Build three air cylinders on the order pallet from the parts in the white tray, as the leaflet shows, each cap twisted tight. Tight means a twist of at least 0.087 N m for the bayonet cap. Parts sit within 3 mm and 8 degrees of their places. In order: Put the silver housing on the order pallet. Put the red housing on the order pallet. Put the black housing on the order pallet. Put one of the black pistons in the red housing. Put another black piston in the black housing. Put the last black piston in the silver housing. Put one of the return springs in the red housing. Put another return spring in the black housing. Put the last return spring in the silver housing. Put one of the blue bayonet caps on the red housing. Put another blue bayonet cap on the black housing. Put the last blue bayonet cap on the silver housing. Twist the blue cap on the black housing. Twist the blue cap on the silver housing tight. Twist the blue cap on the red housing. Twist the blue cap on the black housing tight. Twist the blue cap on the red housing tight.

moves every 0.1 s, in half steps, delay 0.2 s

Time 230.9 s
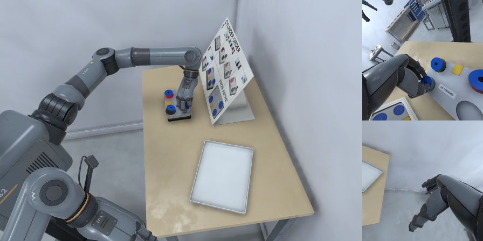C551 R462647294501600500589499455096t517487622i529606623m506607625r482607621e394641238 L490708445501600500540500592021t519472623i525435623m506433624r486457557e418654461

L500526506500540500500
L500526506499540501500
L502524507500540503500
L503526506501540501500
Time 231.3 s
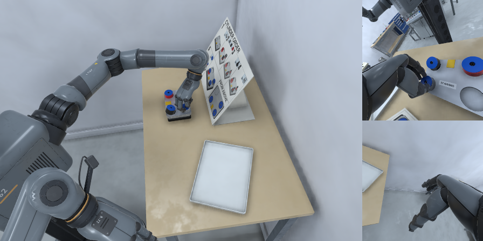C551 R462647294501600500589499455096t517487622i529606623m506607625r482607621e394641238 L490708445501600500565499576021t519472623i525435623m506433624r486457557e423654459

L503526506500536500500
L503526506500522500500
L503524506
hold
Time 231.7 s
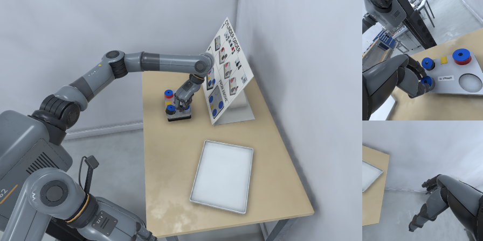C551 R462647294501600500589500455096t517487622i529606623m506607625r482607621e394641238 L490709446500600500584500555021t518472623i525435623m506433624r486457557e427655456

hold
L503526506500508500500
L503528506500524500500
L503528506499534501500
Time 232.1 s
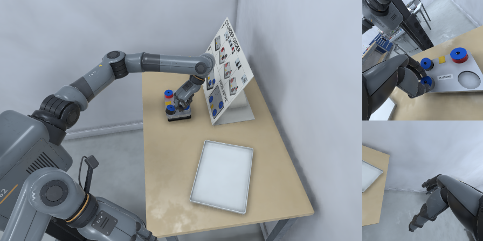C551 R462647294501600500589500455096t517487622i529606623m506607625r482607621e394641238 L490709446500600501586500551021t518472623i525435623m506433624r486457557e428655456

L503530506499536501500
L503530506499528499500
L502530504499514499500
hold
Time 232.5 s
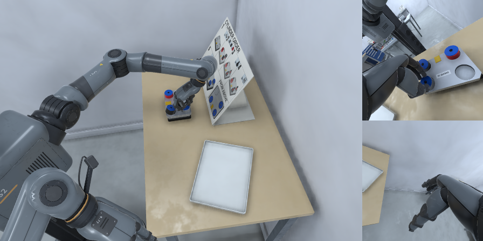C551 R462647294501600500589499455096t517487622i529606623m506607625r482607621e394641238 L490709446500600500596500529021t518472623i525435623m506433624r486457557e430651455

L503530506499500501500
hold
hold
L503530506499508501500
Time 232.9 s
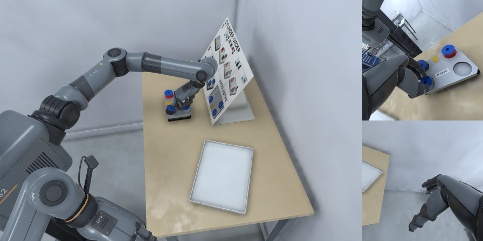C551 R461647294501600500589499455096t517487622i529606623m506607625r482607621e394641238 L490709446500600500597499526021t518472623i525435623m506433624r486457557e430651455

L503530506499522501500
L503530506499534501500
L502532504500538500500
L502532504499528499500
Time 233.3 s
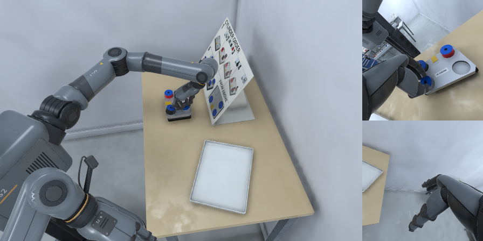C551 R461647294501600500589499455096t517487622i529606623m506607625r482607621e394641238 L490709446500600501598500519021t518472623i525435623m506433624r486457557e430650455

L503532506497514500500
hold
hold
L503532506499502501500
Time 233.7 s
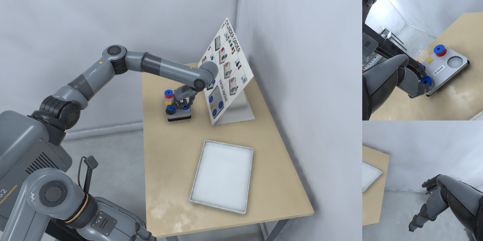C551 R461647294501600500589499455096t517487622i529606623m506607625r482607621e394641238 L490709446501600501600499499021t519472623i525435623m506433624r486457557e430648455

L503532506499514501500
L503532506499526501500
L503532506499532501500
L504532504499532501500
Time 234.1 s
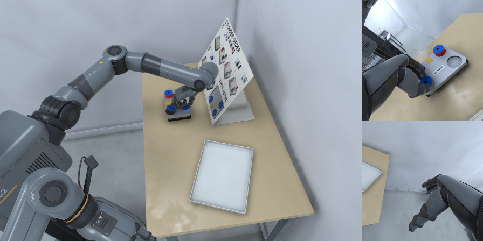C551 R461647294501600500589499455096t517487622i529606623m506607625r482607621e394641238 L490709446501600501600499495021t519472623i525435623m506433624r486457557e431648454

L504532504496520502500
L504532504496508502500
Lt498487497i500506499m500506498
hold
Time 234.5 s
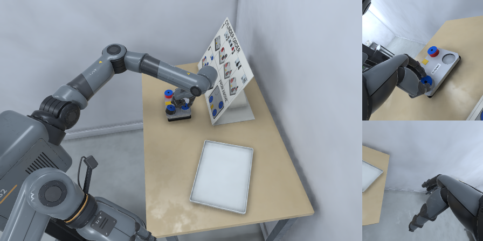C551 R461647294501600500589499455096t517487622i529606623m506607625r482607621e394641238 L490709446500600501597500476021t521472623i525435623m506433624r486457557e430646455

L507506504499500501500
L504500504497502500500
L503498503t499488497e500470497
Lt500493498i500503499m500505498r500501502e500478497
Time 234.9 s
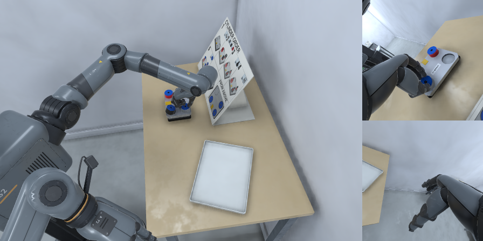C551 R462647294501600500589500455096t517487622i529606623m506607625r482607621e394641238 L490708446500600501597500475021t519471623i525435624m506433624r486457557e431645454

L500498500t499501500i500498500m500500499r500502506
Lt499507501i501494501m500496501r500502508
Lt499508501i501493501m500496501r500502507
Li500496501r500500504
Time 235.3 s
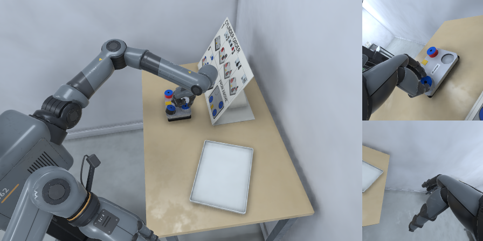C551 R462647294500600500589500455096t517487622i529606623m506607625r482607621e394641238 L490708446500600500597500474021t518471623i525435624m506432624r487459559e430641454

Lt500502500i500499500m500499500
hold
L500498500
L500490500
L499480501500496500500t500502500i500498500m500498500e500480497
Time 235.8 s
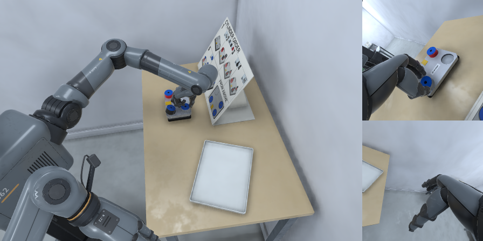C551 R462647294500600500589500455096t517487622i529606623m506607625r482607621e394641238 L490708446500600500597500474033t517478624i526429625m506429625r487460566e430641454

L495484506500484500500t500504500i500496500m500496500e500480497
L491494510500468500500m500497500e499486499
L487500518500452500500e496482499
L485498522500442500500e494474497
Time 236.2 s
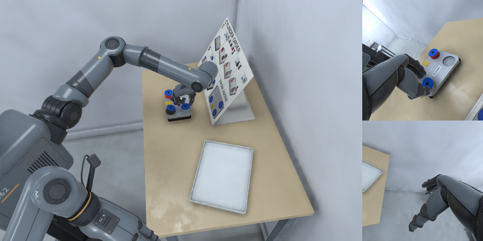C551 R462647294500600500589500455096t517487622i529606623m506607625r482607621e394641238 L490705447500600500598500479036t517479624i526427625m506427625r487460566e430637454

L483498522499438501500e494466495
L483498522499438501500
L483498522500438500500
L483498522500438500500
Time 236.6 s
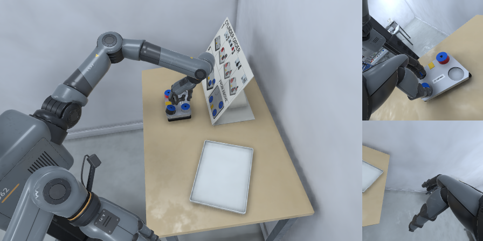C551 R462647294500600500589500455096t517487622i529606623m506607625r482607621e394641238 L487705451500600500598500521040t517481624i526425625m506425625r487460566e429632453

L484496523500438500500
L485496522499440499500
L487498518499448499500
L488498513500458500500e493482496
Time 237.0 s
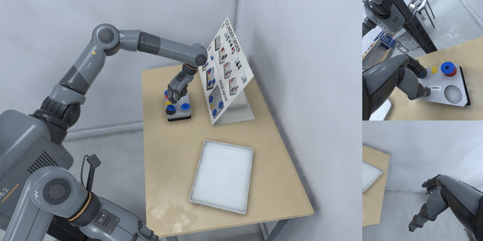C551 R462647294500600500589500455096t517487622i529606623m506607625r482607621e394641238 L483704456500600500577500563040t517481624i526425625m506425625r487460566e428621449

L491498513500464500500e483492506
L491498513499466501500e477498514
L488500513499464501500e471500520
L489502512500464500500e465500520
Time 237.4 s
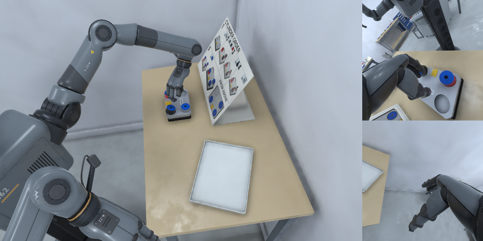C551 R462647294500600500589500455096t517487622i529606623m506607625r482607621e394641238 L481704459500600500551499586040t517481624i526425625m506425625r487460566e426616448

L488500513500462500500e464500519
L486498515500456500500e457498517
L485498516500448500500e451498518
L484500521499442499500e443498515
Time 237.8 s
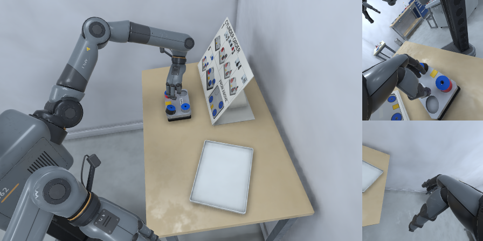C551 R462647294500600500589500455096t517487622i529606623m506607625r482607621e394641238 L478704462500600500525500597040t517481624i526425625m506425625r487460566e419616452

L483500522499440499500e438498514
L481498521500440500500e437494510
L482498519500440500500e438492506
L487498518499450499500e450492501
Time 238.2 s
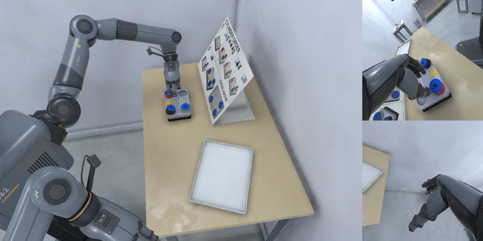C551 R462647294500600500589500455096t517487622i529606623m506607625r482607621e394641238 L475704466500600500482500598040t517481624i526425625m506425625r487460566e407616455

L491498513499466499500e466494499
L495498506500482500500e480496498
hold
L500500500500498500500
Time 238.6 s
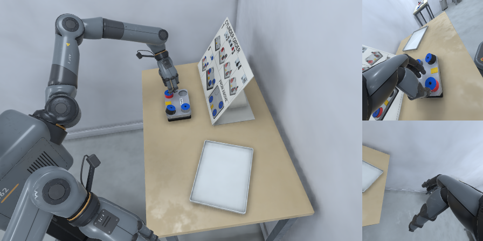C551 R462647294500600500589500455096t517487622i529606623m506607625r482607621e394641238 L472703470500600500448501585040t517481624i526425625m506425625r487460566e396614455

hold
hold
L496508496
L493518493e494506503
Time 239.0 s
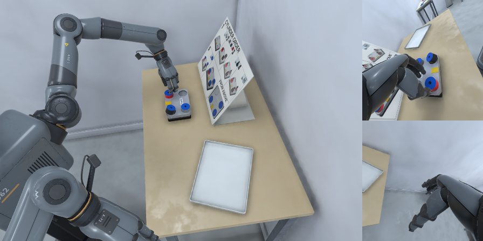C551 R462647294500600500589500455096t517487622i529606623m506607625r482607621e394641238 L472703470500600500445500583040t517481624i526425625m506425625r487460566e395614455

L494520495e493510505
L498518496e497512506
L499516499501502501500e497512506
L500510500e496510504
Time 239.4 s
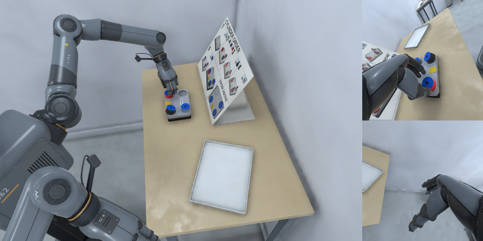C551 R462647294500600500589500455096t517487622i529606623m506607625r482607621e394641238 L471706469500600500445500583040t517481624i526425625m506425625r487460566e394615456

L500504500
hold
Lt500497500i500502500m500502500
Lt500494500i500505500m500505500
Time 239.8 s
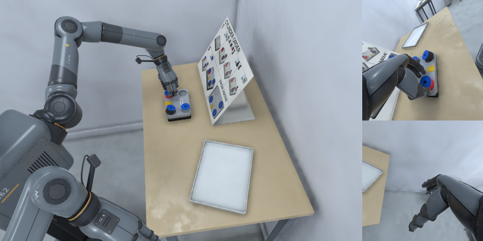C551 R462647294500600500589500455096t517487622i529606623m506607625r482607621e394641238 L471709469500600500446500584040t517481624i526425625m506425625r487460566e394617457

Li500505500m500505500
Lt500495500i499505500m500505500
Lt500497499i500502499m500502499
Lt500494498i500503499m500503498r500500499
Lt501492498i500503499m500504498r500500498
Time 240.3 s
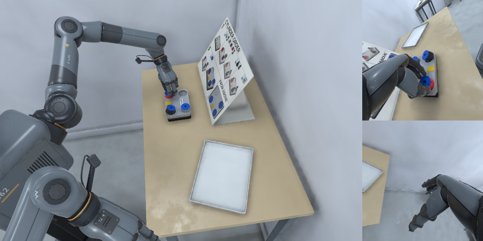C551 R462647294500600500589500455096t517487622i529606623m506607625r482607621e394641238 L471709469500600500446500584031t517477624i526430625m506429625r487460566e394617457

hold
Li500502500m500503500r500500498
Li500502500
Lt500496500m500503500
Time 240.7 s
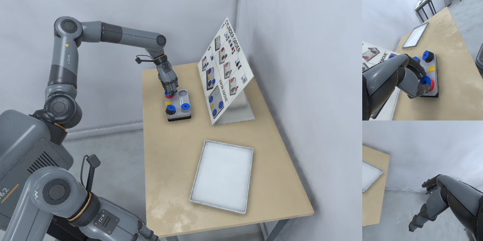C551 R462647294500600500589500455096t517487622i529606623m506607625r482607621e394641238 L471708469500600500446500584024t517472622i525432624m506432623r487460565e394617457

Lt500494499i500503499r500500499
L500508500500510500500m500504499
L500514500500526500500t501493498i500503499r500499498
L500516500500534500500t501492498i500503500m500505498
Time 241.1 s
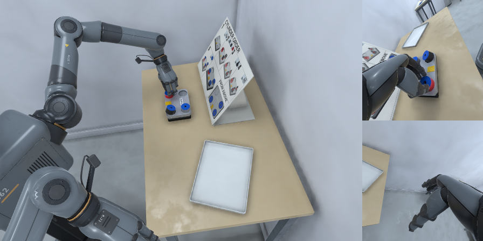C551 R462647294500600500589500455096t517487622i529606623m506607625r482607621e394641238 L471708469500600500446500584023t517472623i525433624m506432624r487460563e394617457

L500518500500534500500t501490498m500506498r500499498
L501520501499536501500i500503499r500500498
L500520503500536503500t501488497i500504499r500500498
L500520500500536503500t501487497m500507498
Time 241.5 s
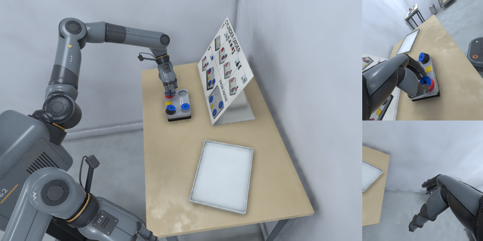C551 R462647294501600500590500455096t517487622i529606623m506607625r482607621e394641238 L471708469501600501465500594022t517472623i525435624m506432624r487459561e398619458

L500522500499536501500t500486496i500505499r500499498
L499522501499524501500t500485496m500508498
L501522501499510501500t501484495i500505499m500508497
Lr500500499
